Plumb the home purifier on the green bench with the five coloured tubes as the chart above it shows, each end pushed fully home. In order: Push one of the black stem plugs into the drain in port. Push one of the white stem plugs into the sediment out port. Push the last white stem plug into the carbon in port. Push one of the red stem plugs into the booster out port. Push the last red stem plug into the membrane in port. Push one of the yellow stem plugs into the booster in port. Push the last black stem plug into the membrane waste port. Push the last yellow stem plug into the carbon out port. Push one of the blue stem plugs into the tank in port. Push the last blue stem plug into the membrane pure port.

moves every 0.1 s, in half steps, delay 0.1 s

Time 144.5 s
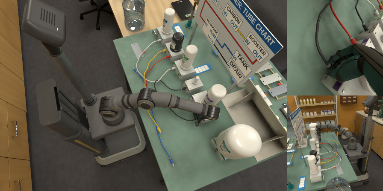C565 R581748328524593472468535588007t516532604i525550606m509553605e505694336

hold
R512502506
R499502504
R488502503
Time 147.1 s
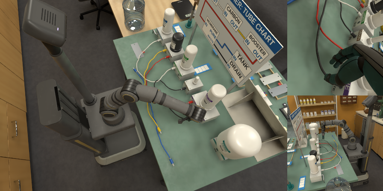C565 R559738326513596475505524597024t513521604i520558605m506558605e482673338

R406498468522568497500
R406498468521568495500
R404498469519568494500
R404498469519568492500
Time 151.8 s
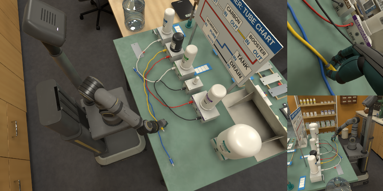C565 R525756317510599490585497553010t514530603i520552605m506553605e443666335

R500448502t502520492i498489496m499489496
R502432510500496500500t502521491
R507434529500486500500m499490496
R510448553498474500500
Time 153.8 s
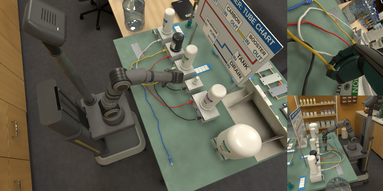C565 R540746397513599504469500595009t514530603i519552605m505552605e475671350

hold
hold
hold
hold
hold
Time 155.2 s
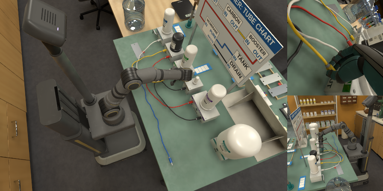C565 R551748401512599505464500593009t514530603i519552605m505552605e486678354

R515498503
hold
R508500500t500521491
hold
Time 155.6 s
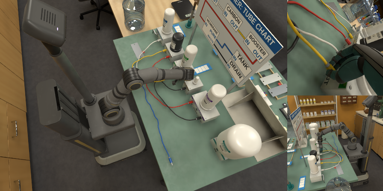C565 R552748402513599505464500593009t515530603i520552605m505552605e487678355

hold
R502500500t500511496i499494498m500495498
Rt500499500i500499500m500499500
Ri500501500m500501500
Rt500499500i500502500m500501500
R500500498500502500500t500499500i500502500m500502500
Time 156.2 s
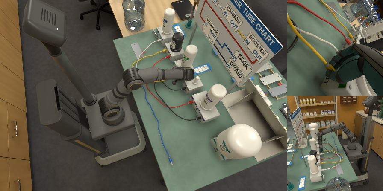C565 R553748402513599505464500593012t515528604i520554605m505553605e487678355

R496500499t500498500i500502500m500502500
R494500499
R494500499500502500500i500500499
R496500499t499498500i500499500
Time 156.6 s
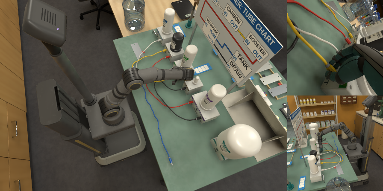C565 R552748402513599505465500594016t515527604i520556605m505555605e486678354

Rt499497500
hold
Rt499501501i500498500m500497500
Rt499503501i500495500m500495500
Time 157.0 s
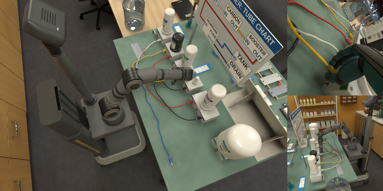C565 R552748402514599505465500594018t514524604i520555605m505555605e486677354

Ri500495500m500495500
Rt499505500i500495500m500495500
Rt500502499i500499499m500499499
Rt501509497i499496498m500496498
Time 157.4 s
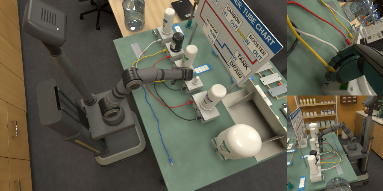C565 R552748402513599505465500594012t513526605i520551606m505551606e486677354

Rt502516494i499493497m500493496
Rt502519493i498491497m500491496
hold
hold
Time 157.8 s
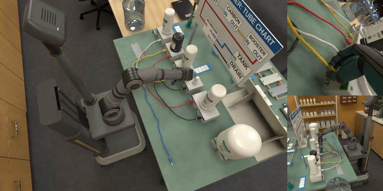C565 R552748402513599505465500594010t513528604i519551605m506551605e486677354

R502500500t503526488i498486495m499487494
R506500499t504532483i498483492m499484491
R508500498
R510498498t504533482i497483492m497483491
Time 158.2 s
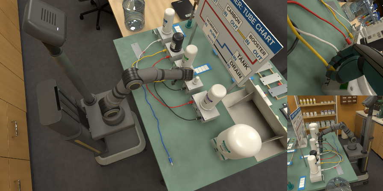C565 R552748402513599505465500594008t514529604i521549605m509550604e486678354

Ri495484493
Ri495484493
R506500499500502500500
Rt504532483i499482492
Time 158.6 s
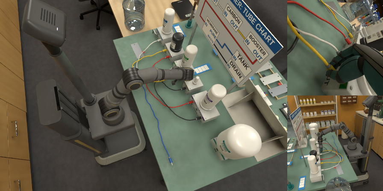C565 R552748402513599505465500594008t514530604i519550605m507551605e487678355

hold
hold
R510500498
R518500498i492485493
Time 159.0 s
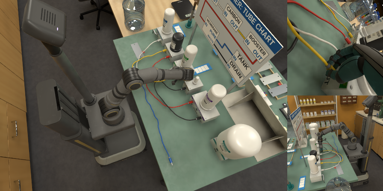C565 R552748402513599505466500594007t514530604i525549605m507551605e487678355

R520500499
R522500499
R522500499t503530483i497480491m497481490
R522500499
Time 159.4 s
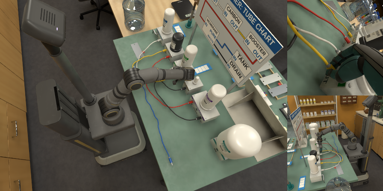C565 R554748402513599505465500594008t515530604i519551605m507551605e488679355

R516500498
R510500498t501530483i494481492
R495500497
R485500495
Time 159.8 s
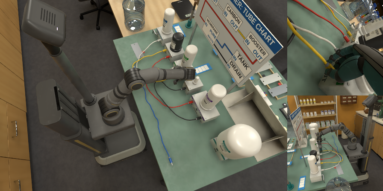C565 R554748402513599505466500594007t517530604i527549605m506551605e488679355

R485500495
R487500497t502533482i490484493
hold
hold
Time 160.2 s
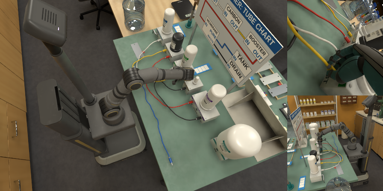C565 R553748402513599505466500594007t512530603i521549605m505551605e487678354

Rt505531484m500482491
Rt505526488i498485494m500485493
Rt506529486i498484493m501483492
Rt507532483i498482492m503482491
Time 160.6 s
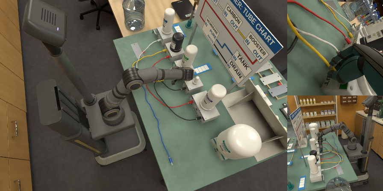C565 R552748402513599505466500594007t511530604i520549605m503551605e486678354

Rt507534481m501481490
Rt503518493i497491497m503489495
R502498500t500501500i495500500m501500500
Rt500499500i496502500m499501500
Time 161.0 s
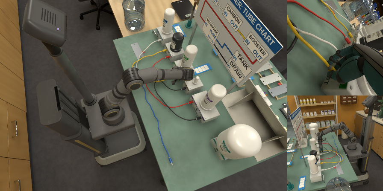C565 R552748402513599505466500594009t510529604i523549605m504551606e486678354

Rt500499500i497502500m499502500
R500496500t500499500i498503500m499502500
R498486499t500498500i499503500m500503500
R490470494t501493500i500507500m501506500
